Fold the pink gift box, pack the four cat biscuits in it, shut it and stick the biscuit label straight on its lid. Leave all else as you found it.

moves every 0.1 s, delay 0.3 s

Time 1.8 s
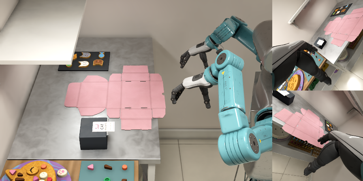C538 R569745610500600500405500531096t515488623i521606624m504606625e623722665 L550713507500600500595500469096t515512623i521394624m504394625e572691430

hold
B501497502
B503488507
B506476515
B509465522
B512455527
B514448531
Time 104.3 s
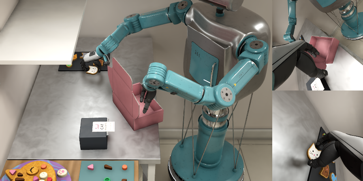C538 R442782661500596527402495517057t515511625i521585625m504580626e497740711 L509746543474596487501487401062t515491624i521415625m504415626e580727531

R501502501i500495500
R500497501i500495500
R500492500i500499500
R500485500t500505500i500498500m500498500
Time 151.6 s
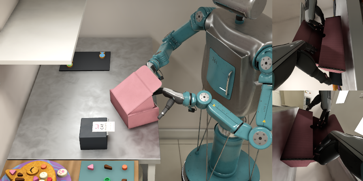C538 R498765604417537459519450416000t514529624i520540622m504545624e552768713 L519765564417537459555551434096t515512623i521395624m504394625e629774525

L530496488500496497500e522492487
L530498468499494494500
L525497452499498489500
L516493449501503484500
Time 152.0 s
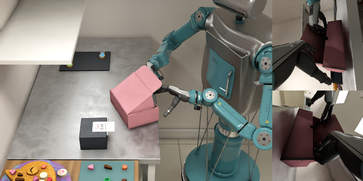C538 R498765604417537459519450416000t514529624i520540622m504545624e552768713 L528762566418538458557550435096t515512623i521395624m504394625e636773523

L505480464506503480500
L496470483510501478500
L490463498513501475500
L487458505515500473500
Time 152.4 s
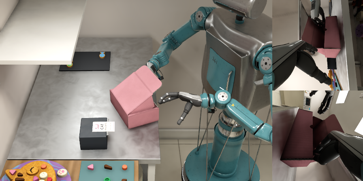C538 R498765604417537459519450416000t514529624i520540622m504545624e552768713 L538759545429557459567538436096t515512623i521395624m504394625e643752504

L484454511515499472500
L481453515516499471500
L477459524515498474500
L471470536513496479500e436467530
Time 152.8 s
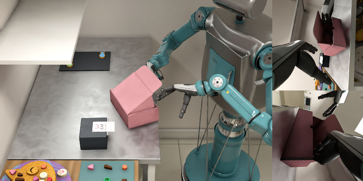C538 R498765604417537459519450416000t514529624i520540622m504545624e552768713 L534745546452583471578525442096t515512623i521395624m504394625e620736500

L465485546509493486500
L463498550505491493500
L464506552502490498500
L464509552501490500500
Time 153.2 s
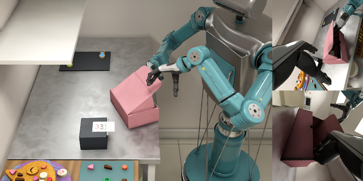C538 R498765604417537459519450416000t514529624i520540622m504545624e552768713 L524730558485598489586507449096t515512623i521395624m504394625e592723511

L467512549501491500500
L474515543501493500500
L486517531501495501500
L500519517
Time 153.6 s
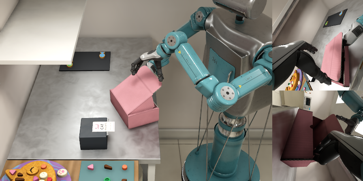C538 R498765604417537459519450416000t514529624i520540622m504545624e552768713 L509733580492599490592503462096t515512623i521395624m504394625e576719530

L506515506
L504508501
L501502500500500500500
hold
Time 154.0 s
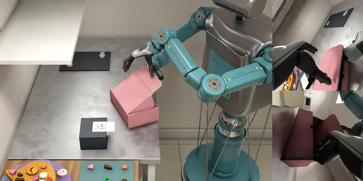C538 R498765604417537459519450416000t514529624i520540622m504545624e552768713 L505740592493599491594503467096t515512623i521395624m504394625e573723536

hold
hold
hold
hold
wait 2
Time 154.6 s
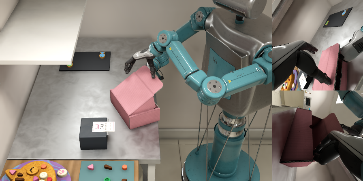C538 R498765604417537459519450416000t515529624i520540622m505545624e552768713 L506741592493599491594504467096t515512623i521395624m504394625e573723536

hold
hold
hold
hold
hold
hold
hold
hold
hold
hold
hold
hold
hold
hold
hold
hold
hold
hold
Rm501489493
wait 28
Rt511523492m501488493
hold
hold
hold
hold
hold
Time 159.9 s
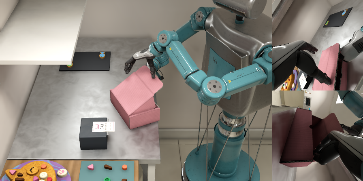C538 R498765604417537459519450416000t515529624i520540622m504545624e552768713 L506741592493599491594504467096t515512623i521395624m504394625e573723536

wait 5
Rt508519494i499494496m501491494
Rt503507499i500498499m501497498
Rt500499500i500501500m499500500
Rt500499500m499501500
Rt501499500i500502501m500501500
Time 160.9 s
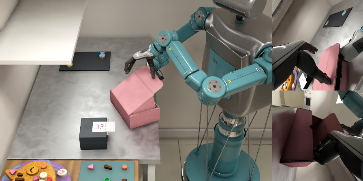C538 R498765604417537459519450416000t515528624i521541622m505545624e552768713 L506741592493599491594504467096t515512623i521395624m504394625e573723536

Rt502498499i500502501m500502499
R500500501t502496499i500506501m500506500
Rt502490500i500519503m500518500
Rt502483501i500524503m500521501
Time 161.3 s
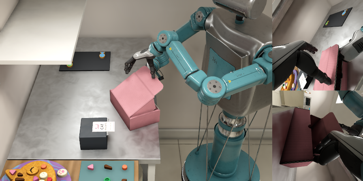C538 R498765604417537459519449416004t514526624i520543623m504548624e552768713 L506741592493599491594504467096t515512623i521395624m504394625e573723536

Rt502477501i501529502m500519501
R499502500t503473500m500516501
Rt505468498i500522500m500522500
Rt508466496i500518500m501521500
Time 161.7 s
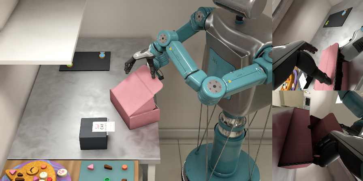C538 R499764604417537459519449416034t513518623i521566626m504569625e552768714 L506740592493599491594504468096t515512623i521395624m504394625e573723536

Rt509466494m500521499
Rt511469493m500519498
Rt512482497m499507499 L499502500
Rt511502501i500497500m499495500 Lt502503499
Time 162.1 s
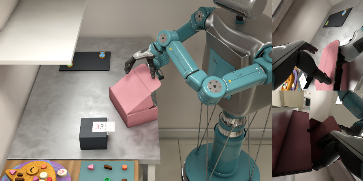C538 R499764604417536459520450416074t506501624i521590626m505588625e552768714 L506740592493599491594504467096t514511623i521395624m504394625e573723536

Rt504521503i500491500
Rt503532502i500485500m499489500 Lt502502499
Rt502526500i500487500
Rt500493498i500510499m499505500 Lt502499500
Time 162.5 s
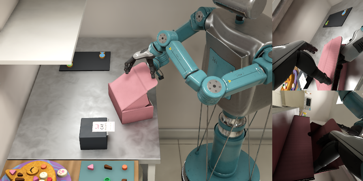C538 R498765605417538459519450415069t514503626i521585626m505589625e552768714 L506741592493599491594503467096t515513622i521395624m504394625e573723536

R500499501
Rt500483499 Lt502498501
R501499502t500491499i500504500m500505500 Lt501497501
R501500502 Lt501495501
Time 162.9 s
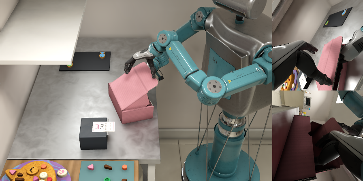C538 R498765605417538459519449416065t515509625i521588625m504589625e552768714 L506741592493599491594504467096t516513622i521395624m504394625e573723536

R504499504t501495499m500505500 Lt501494501
R508498507t502496500
R515495511t502496500 Lt500498500
R521493515500501500500m499501500
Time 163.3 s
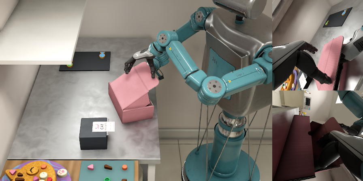C538 R499765606417537459519449416075t514502624i521592625m505592625e553768715 L506741592493599491594503467096t516509623i521395624m504394625e573723536

R514495526502504499500t501499500m499499500
R500498538504507497500t501500500m500498500e509476531
R481500543509503493500e487448539
R468498540513496490500 Lt499502500
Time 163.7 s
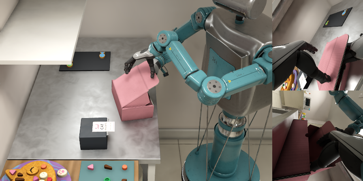C538 R506762613416538461516450415079t516499624i521592625m504594625e558766722 L506741592493599491594504467096t516507623i521395624m504394625e573723536

R466495525513494489500t499500500 Lt499504500
R471494508511495489500t499501500e471454502 Lt499504500
R474493498509495490500e474473491
R476493495508494490500t499501500e476481487
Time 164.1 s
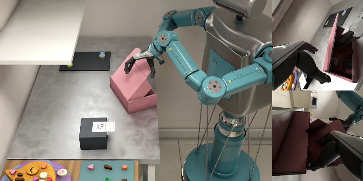C538 R495762628423554467513463408078t517500624i521592625m504593625e549739735 L506741592493599491595504468096t516509623i521395624m504394625e573723536

R474492493509494489500e475487482
R472491489510493488500
R470490486510492487500
R469490484511491486500 L501503501
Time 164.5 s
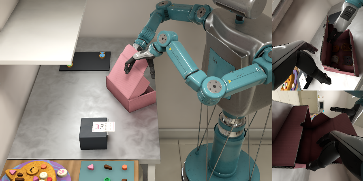C538 R484760627434569471515474405077t516501624i521592625m504593625e538730730 L506741592493599491594504467096t515512623i521395624m504394625e573723536

R466489482512490485500 L504510503500502500500
R463488479513490484500 L507516505500503500500
R469490471512492486500 L509521505500503499500
R478494462510494488500m498501500 L510525506i503503501
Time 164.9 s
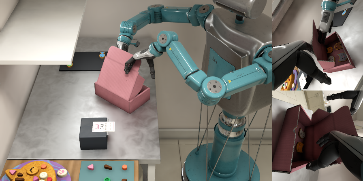C538 R471757621454585477524487404076t515501624i521592625m505592625e524729713 L506742592492599491594504467096t515512623i520392623m504394625e574724536

R486497456508495490500 L511528506
R499502450505497494500 L510532505i504503502
R510507444 L509537505i504504502e507517497
R516511443501501500500 L507538505498501497500i505505502
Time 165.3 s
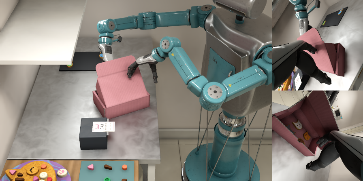C538 R462755607473595487534496406076t515501624i521592625m504592625e514723681 L510750594491599491594505465096t515512623i518393623m504394625e576730534

R517517447m501500500 L505535503496501496500i505505502
R516530459e505510474 L503525502496501497500i501500500
R513539473 L502514501i499497499
R509536485 L501506501499500499500i498495498m502499500
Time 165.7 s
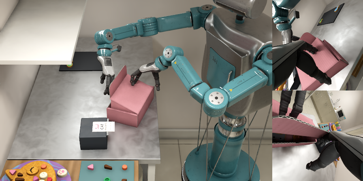C538 R468760584475596489535498406076t515501624i521591626m503592625e516722662 L513763596491599490594505465096t515512623i523398626m502395625e578737534

R507526492 Lm501499500
R504515497 L500501500i499496498
Ri501501500 Li499495498m499500500
Li500496498
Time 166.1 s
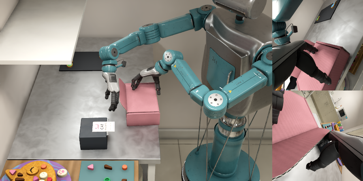C538 R472772576475596489534498406076t515501624i521592625m504592625e518728657 L513767596492599488594503465096t515512623i521397625m505393625e578738534

hold
Li501498499
hold
Lt499499500
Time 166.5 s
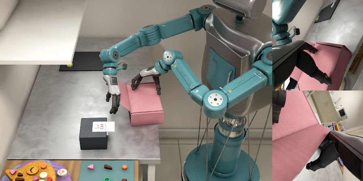C538 R472774576475596489534498406077t515501624i521593625m504592625e518729657 L513767596492599488594503465096t516513623i521396625m504393625e578738534

Ri500499499 Li500496498
Lt499498500i500495498
Li500494498
hold
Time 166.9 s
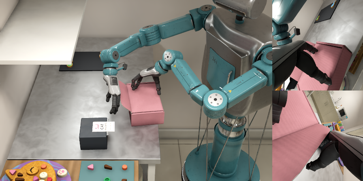C538 R472774576475596489534498406076t515501624i521592625m504592625e518729657 L513767596492599488594503465096t516513622i521397625m504393625e578738534

Ri500500501 Lt499498500
Li500501500
Ri500500501 Lt499497500
Lt500496501
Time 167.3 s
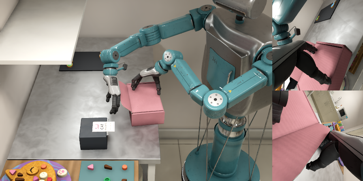C538 R472774576475596489534498406076t515501624i521592625m504592625e518729657 L513767596493599487594503465096t515511622i521392623m504393625e578738534

hold
hold
hold
Lt501498500
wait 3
